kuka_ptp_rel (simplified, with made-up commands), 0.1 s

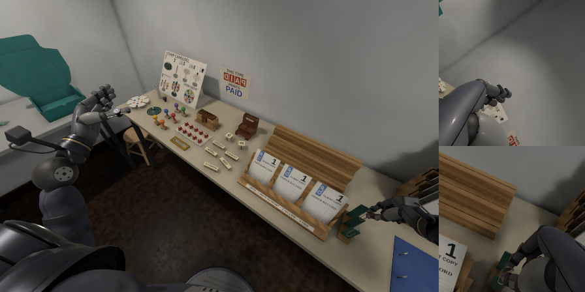R joints 25 90 -54 118 40 -35 85, 455 -398 140, 9 30 -95, 92 -40 -3, 0, tips 15 38 125, 16 56 126, 6 44 69, -10 40 61, -21 40 55. L joints -10 13 47 139 58 -41 68, 431 404 438, 83 -53 16, -51 -85 -13, 96, tips 15 12 123, 21 -106 124, 4 -106 125, -13 -107 122, -28 -104 102. Torso joints 772. Camera 126 22 682, 65 19 -74, 28 -96 0

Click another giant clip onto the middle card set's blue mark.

R: PTP_REL {A1 1.09, A2 1.14, A3 1.49, A4 1.05, A5 3.45, A6 -1.47, A7 -1.96}
R: SET_middle({middle_x 0.0, middle_y 0.0, middle_z -0.9})
R: SET_little({little_x -0.1, little_y 0.5, little_z -1.0})
L: PTP_REL {A1 0.04, A2 -0.01, A3 -0.04, A4 0.01, A5 -0.07, A6 -0.03, A7 0.03}
